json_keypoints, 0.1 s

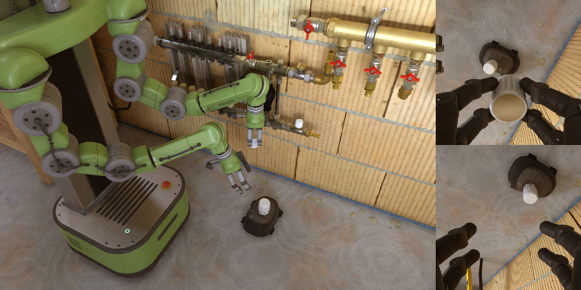R 478 190 385, 37 20 -91, -47 88 0, 74, tips 18 -45 147, 18 45 147, -18 45 147, -18 -45 147. L 448 351 441, 0 0 -100, -38 92 0, 23, tips 19 20 145, 18 -19 145, -18 -13 144, -18 13 145. Camera 886 -622 1399, -39 62 -68, 87 48 -6
{"right": {"points": [434.1, 165.9, 494.3, 500.6, 148.8, 385.2, 456.1, 231.5, 385.6], "thumb": [18.4, -44.9, 147.0], "index": [18.4, 45.0, 146.7], "middle": [-18.4, 45.0, 146.7], "ring": [-18.4, -44.9, 146.7]}, "left": {"points": [448.2, 350.7, 561.2, 440.0, 370.8, 441.2, 456.6, 330.9, 441.2], "thumb": [18.7, 19.8, 145.0], "index": [18.4, -19.5, 145.2], "middle": [-18.4, -12.9, 144.2], "ring": [-18.4, 12.8, 144.9]}}

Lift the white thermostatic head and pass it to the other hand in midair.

{"right": {"points": [434.5, 166.3, 475.5, 501.1, 148.9, 366.4, 456.4, 232.1, 366.8], "thumb": [18.4, -44.8, 147.0], "index": [18.4, 45.3, 146.7], "middle": [-18.4, 45.3, 146.7], "ring": [-18.4, -45.3, 146.7]}, "left": {"points": [448.2, 349.8, 543.2, 443.0, 362.9, 423.2, 453.7, 337.1, 423.2], "thumb": [17.3, 1.2, 137.1], "index": [21.4, 7.6, 132.2], "middle": [-15.4, 1.2, 138.2], "ring": [-15.4, -1.1, 138.9]}}
